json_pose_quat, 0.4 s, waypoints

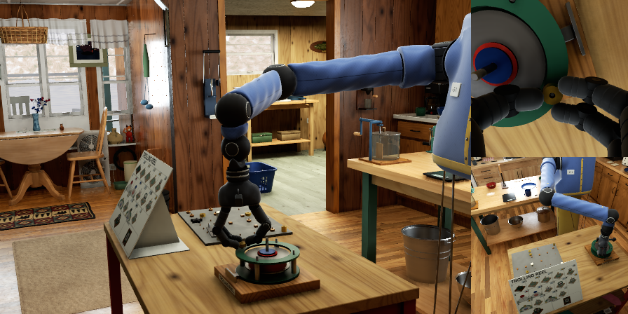R 818 68 934, -5 1 -100, 97 -22 -5, 11, tips 0 -18 158, 15 18 162, -15 13 158. Base. Camera 1014 1394 1396, -13 -98 -17, -99 14 -3
{"arm": {"position": [0.818, 0.068, 0.934], "rotation": [0.019, -0.781, -0.624, 0.014], "gripper": 0.011, "thumb": [0.000, -0.018, 0.158], "index": [0.015, 0.018, 0.162], "middle": [-0.015, 0.013, 0.158]}, "base": [0.000, 0.000, 0.000]}

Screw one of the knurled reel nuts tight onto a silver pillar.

{"arm": {"position": [0.819, 0.069, 0.934], "rotation": [0.019, -0.780, -0.625, 0.013], "gripper": 0.015, "thumb": [0.000, -0.019, 0.158], "index": [0.015, 0.020, 0.162], "middle": [-0.015, 0.016, 0.159]}}
